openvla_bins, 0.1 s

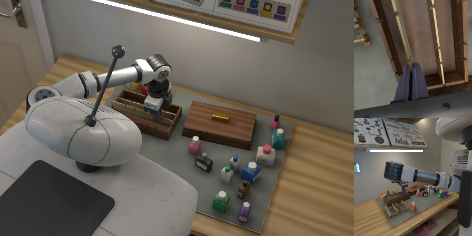R -65 -5 1643, -3 65 76, 37 -70 62, 2. Base. Camera 1303, 1 -66 -75

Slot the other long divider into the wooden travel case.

129 128 128 128 127 128 1 128 128 128
